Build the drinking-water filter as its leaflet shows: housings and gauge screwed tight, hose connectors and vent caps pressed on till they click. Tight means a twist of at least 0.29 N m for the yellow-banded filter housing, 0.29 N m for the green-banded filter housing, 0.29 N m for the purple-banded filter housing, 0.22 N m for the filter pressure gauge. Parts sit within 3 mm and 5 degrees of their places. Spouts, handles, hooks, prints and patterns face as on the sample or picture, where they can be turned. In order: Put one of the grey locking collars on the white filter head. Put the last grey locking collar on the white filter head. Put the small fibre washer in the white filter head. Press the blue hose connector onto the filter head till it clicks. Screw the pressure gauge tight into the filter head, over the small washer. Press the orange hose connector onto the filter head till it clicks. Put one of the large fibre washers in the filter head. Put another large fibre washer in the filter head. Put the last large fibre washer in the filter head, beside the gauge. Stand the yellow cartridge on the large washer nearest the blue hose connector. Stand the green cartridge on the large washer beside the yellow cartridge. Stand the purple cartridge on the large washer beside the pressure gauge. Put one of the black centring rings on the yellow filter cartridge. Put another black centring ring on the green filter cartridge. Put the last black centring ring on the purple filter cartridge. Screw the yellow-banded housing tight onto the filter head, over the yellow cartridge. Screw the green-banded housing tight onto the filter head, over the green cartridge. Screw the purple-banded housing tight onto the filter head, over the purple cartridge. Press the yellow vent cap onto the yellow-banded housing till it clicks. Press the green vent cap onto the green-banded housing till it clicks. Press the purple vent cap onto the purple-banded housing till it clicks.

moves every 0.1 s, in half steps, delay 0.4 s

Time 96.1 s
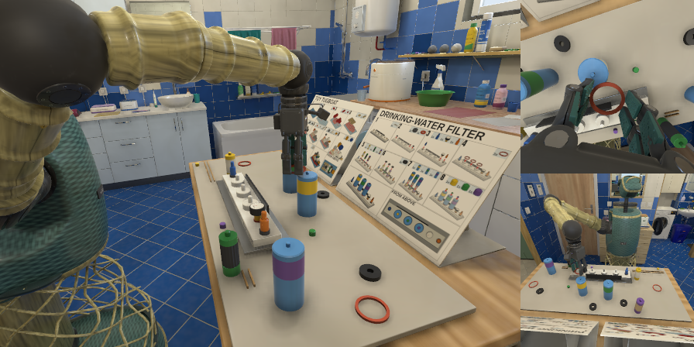C521 R517564430501600499476499403055e445494334

R413510591502468500500e515484549
R418522585500472500500e519490552
R427536576500474502500
R451548551502480502500
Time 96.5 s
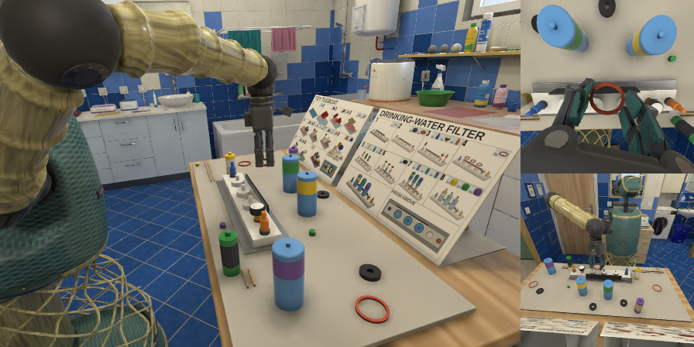C521 R498565450501600499501499400055e446490342

R473552529502488502500
R487544511502494502500
R496530504e512516503
R500512502
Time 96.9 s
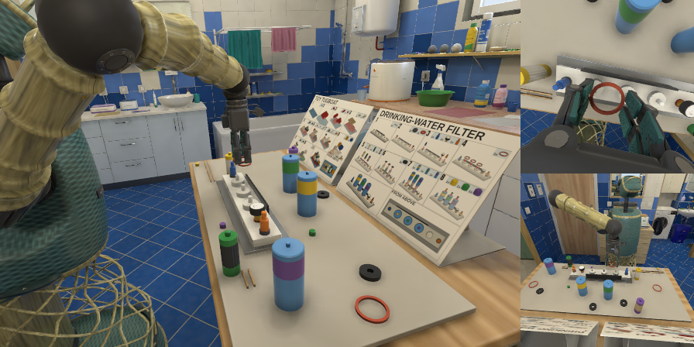C521 R480570467501600499523499403055e450487354

hold
hold
hold
R498514500
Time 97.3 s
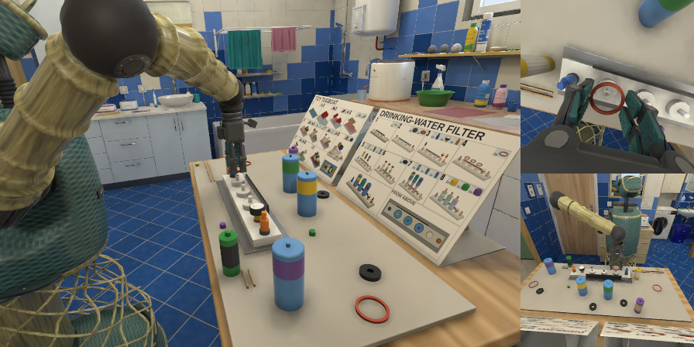C521 R476579471500600500529500404055e453489357

R498528500
R498536500
R500536500e513514505
R500534500e513516505
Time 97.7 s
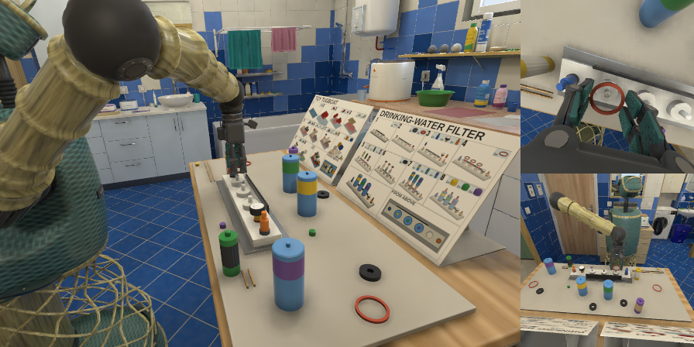C521 R476579471500600500529500404055e453489357

R500528500e509512505
R498522500e507508505
R498518502e506506503
Re504504502
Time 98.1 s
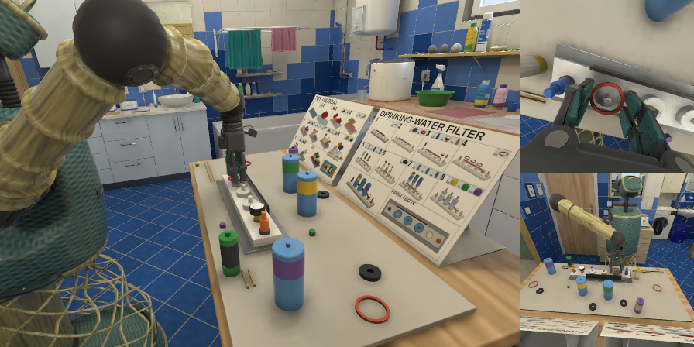C521 R476587471500600500529500404055e455491358

R500504500
hold
hold
R500500500500500500520
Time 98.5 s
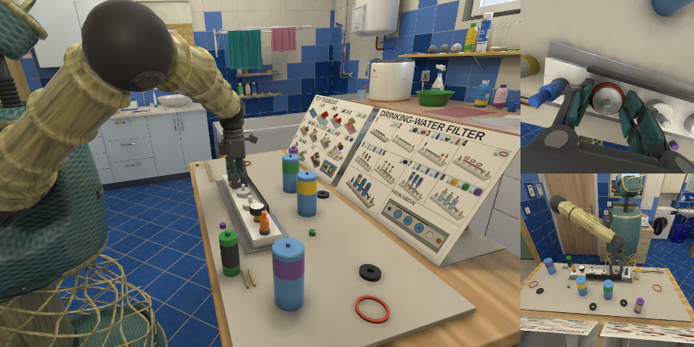C521 R476592471500600500529500404055e457493359

hold
hold
hold
hold
hold
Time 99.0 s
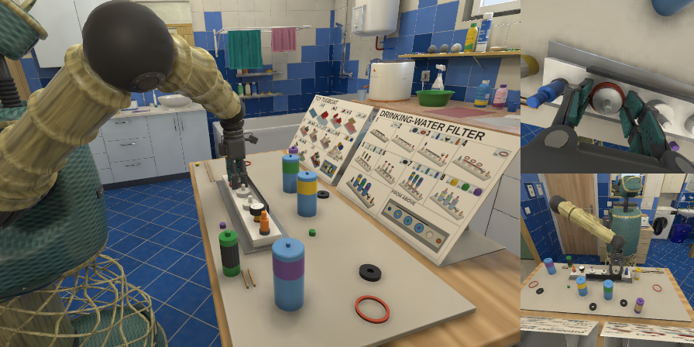C521 R476592471500600500529500404065e457493359

R498486502
R498470502
R498444500e483482492
R500426500e479478488
R500426502e481478494
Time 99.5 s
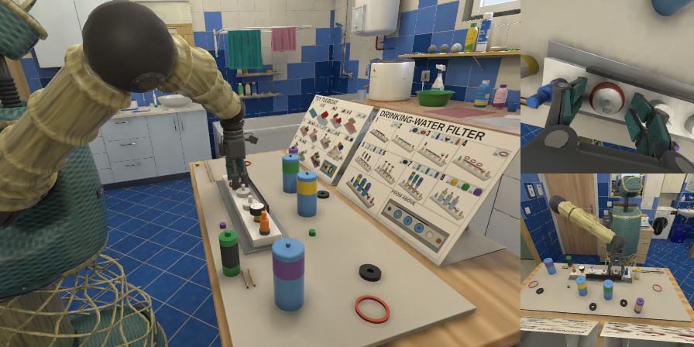C521 R476592471500600500529500404075e457494359

R499438512e486478505
R500458542e500480536
R501474572e511484569
R502490602e520488599
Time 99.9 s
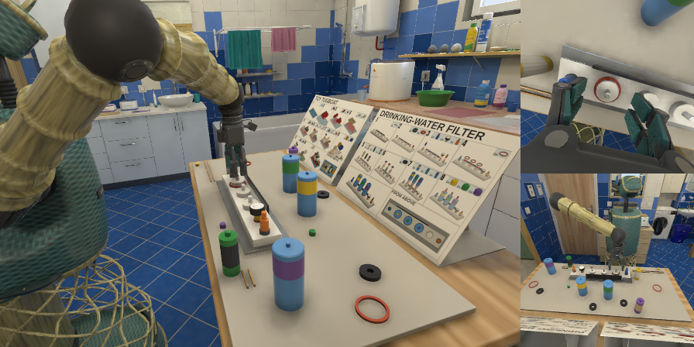C521 R476579471500600500529500404075e453490357

R504500620e522494616
R503504628e520500625
R501508631e516506625
R501508631e512510623
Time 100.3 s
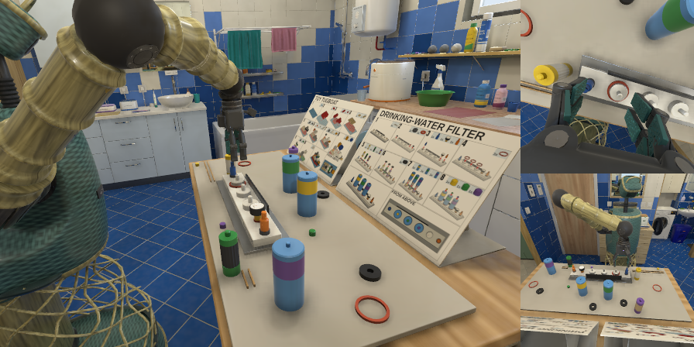C521 R476571482500600500529500404075e453485364

R501510629e508516624
R503520626e506522620
R504536618e506532616
R504558596e508540596
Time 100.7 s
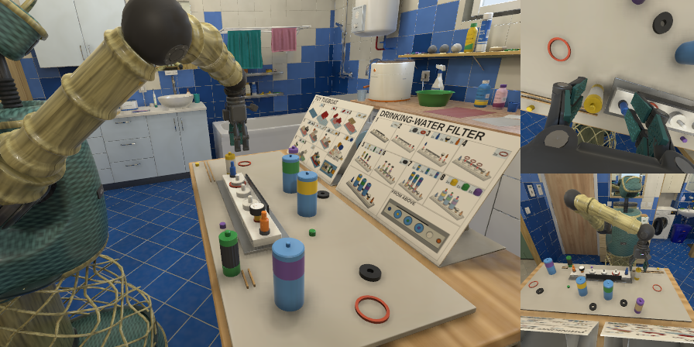C521 R476572510499600499529499404075e457485390

R503576570502500498500e511546573
R502578538e513540545
R501568514e512530521
R500548502e509520507
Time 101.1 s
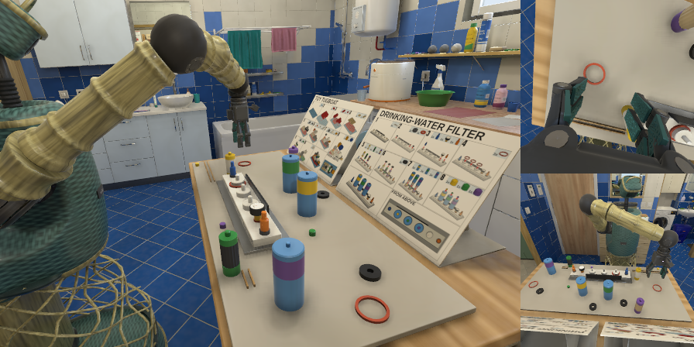C521 R476577536499600499529499404075e458490417

R500530500e506512503
R500514500
hold
hold
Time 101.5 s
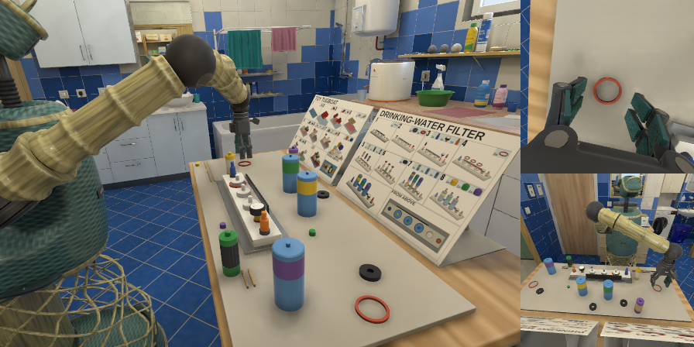C521 R477593543500600499529500404075e460498429

hold
R500510500
R500520498
R500522498
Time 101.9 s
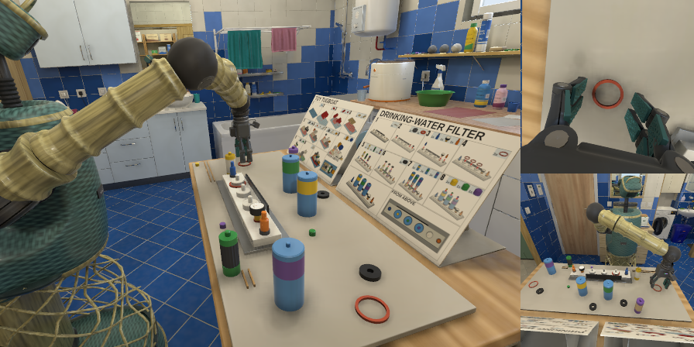C521 R476595543500600500529500404075e461500429

R500518500
hold
hold
R500500500
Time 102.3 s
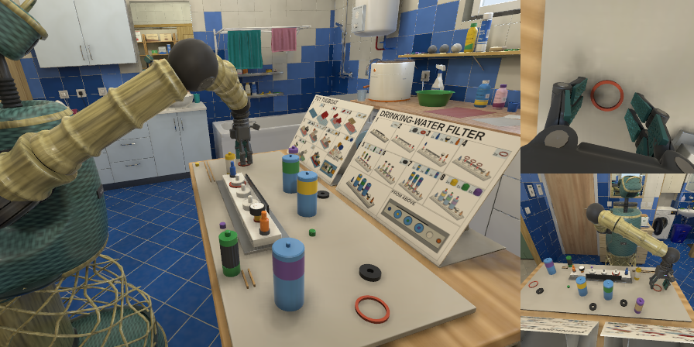C521 R477598543500600500529500404075e461501430

hold
R500500500500500500477
hold
hold
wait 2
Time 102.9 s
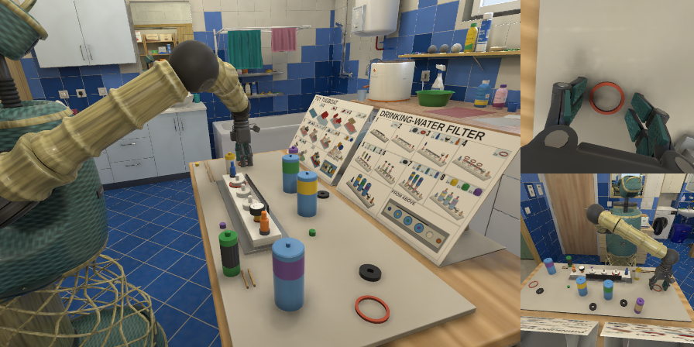C521 R477600543500600500529500404075e462501430

hold
R500488500
R500470498e497492492
R499444494e492480485
R499422486e487466475
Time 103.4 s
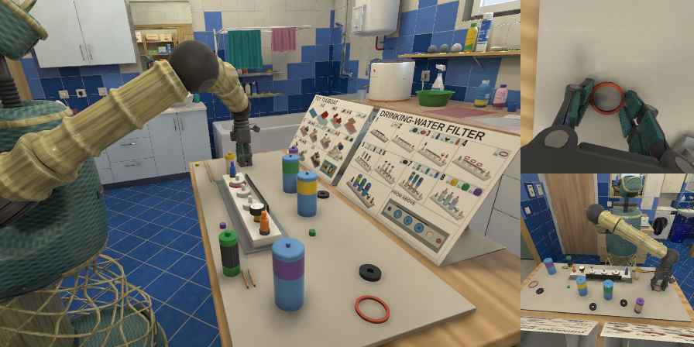C521 R477600543500600500529500404055e462501430

R501406466e485454455
R502404443e487452433
R504420417e489456413
R506444397e492464398
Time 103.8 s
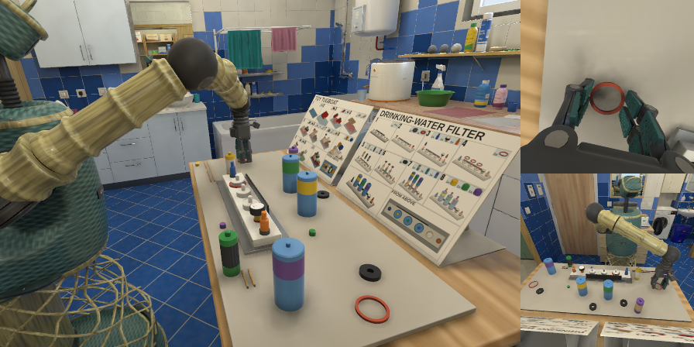C521 R477594543500600500529500404055e461499428

R507470385e495476388
R506486379e496486384
R506500375e496494382
R506508375e492500382
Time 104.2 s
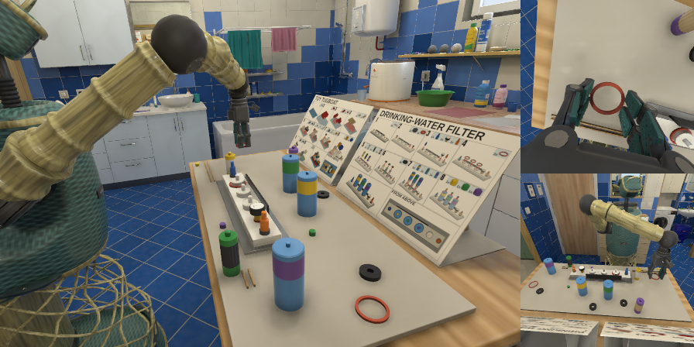C521 R477575531501600500529500404055e458489414

R508510377e488506385
R508510377e484510385
R506512375e480514383
R506512375e477518386
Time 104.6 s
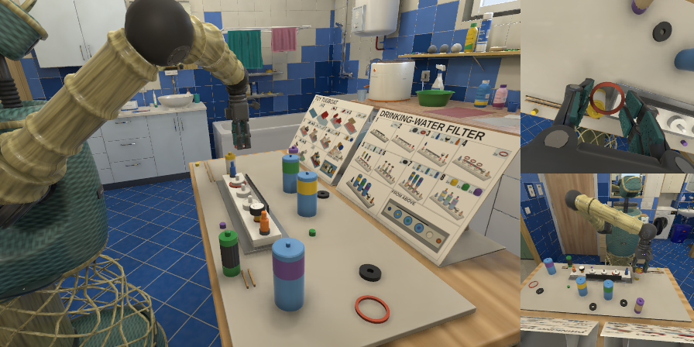C521 R479571506501600501529500404055e457485389

R504514383e475522394
R506516397e475524406
R504522417e481524426
R504524437
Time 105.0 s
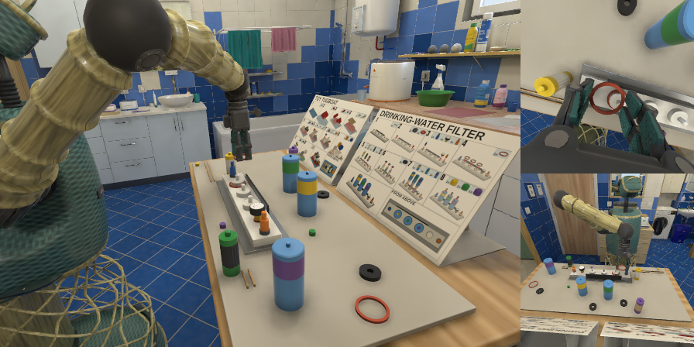C521 R481572479501600501529501404055e454487364

R502522462
R500518480
hold
hold
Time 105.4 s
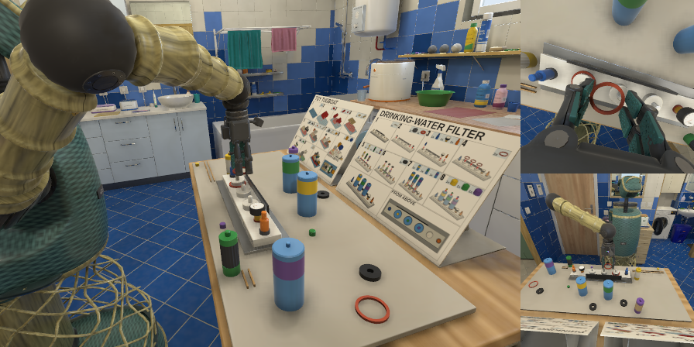C521 R482576457500600501529501404055e449492343

hold
R500514500
R502528500
R502536500e512516503
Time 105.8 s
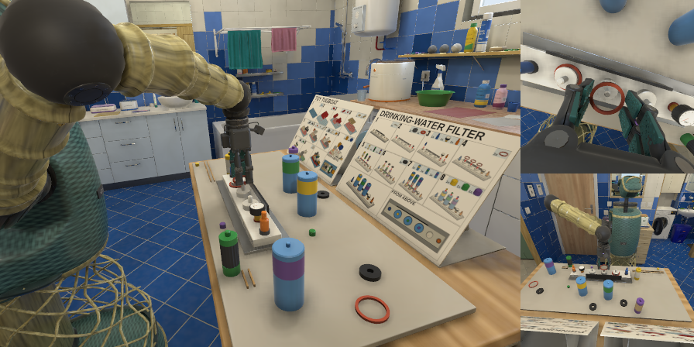C521 R482579451500600500529500404055e447494338

R500534502e512516503
R498532502e510512503
R498528500e508510503
R498524500
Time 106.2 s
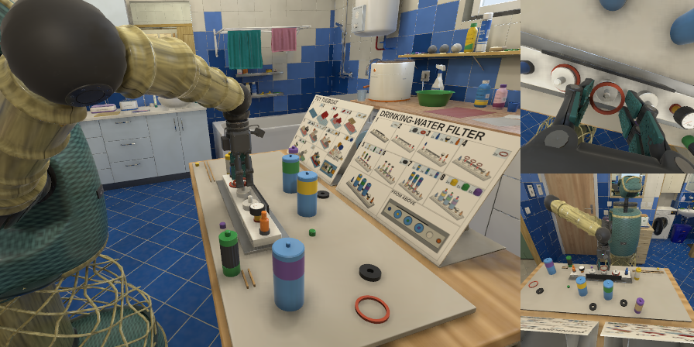C521 R482582451500600500529500404055e448495338

R500518500
R500510500
hold
hold
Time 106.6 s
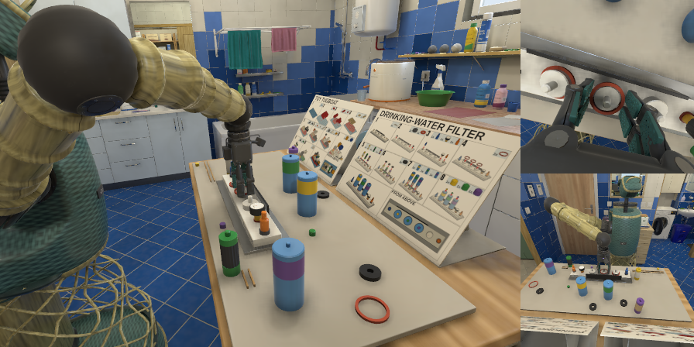C521 R482589451500600500529500404055e450498339

R500500502500500500520
hold
hold
hold
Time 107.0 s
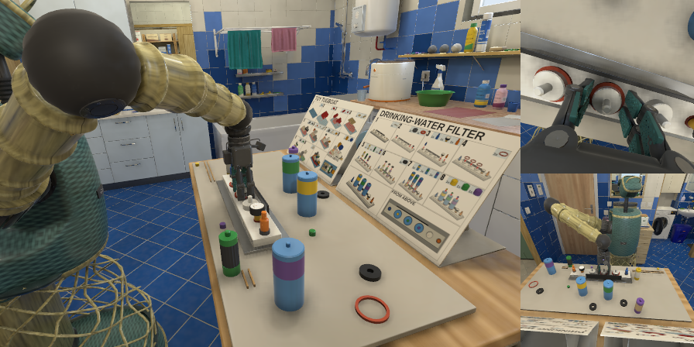C521 R482592451500600500529500404055e451499339

hold
hold
R500486500
R500468498
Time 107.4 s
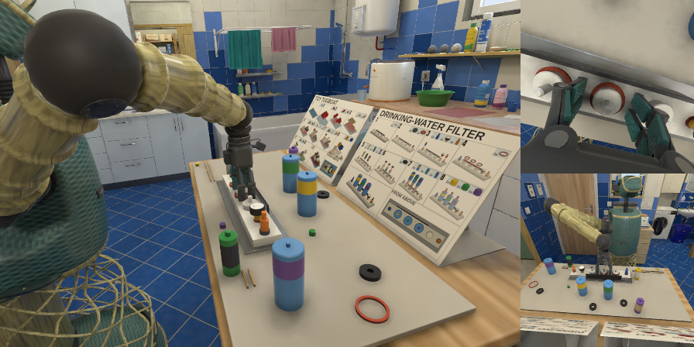C521 R482592451500600500529500404075e451499339

R501442494e483486488
R507422487e478486480
R517420472
R525436453
R541462430e475514448
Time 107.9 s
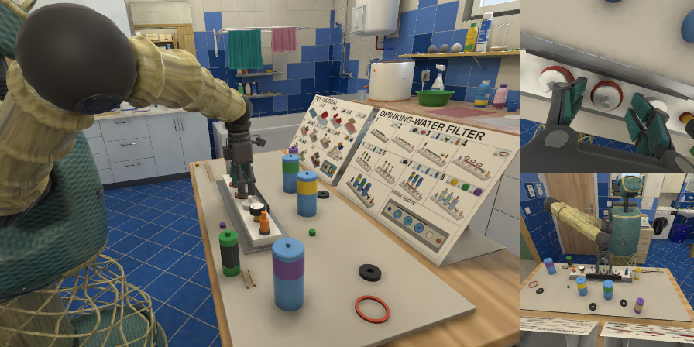C521 R483587450500600500529500404075e450497339

R553486408e478532438
R562508395e477542434
R564518393e478544438
R562522393e478544444
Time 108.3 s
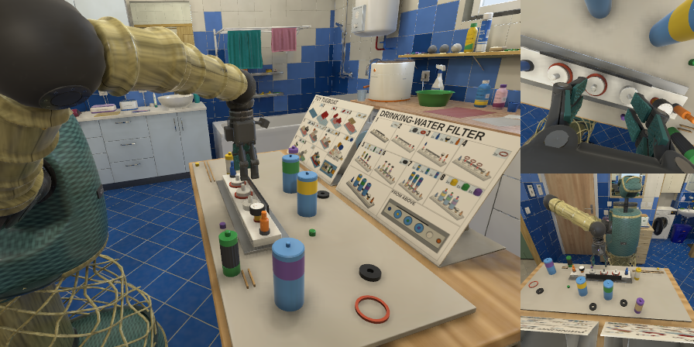C521 R487572443500600500529500404075e444495333

R564524393e479544448
R564526391e479542452
R564526393e482540458
R564526391e484538463
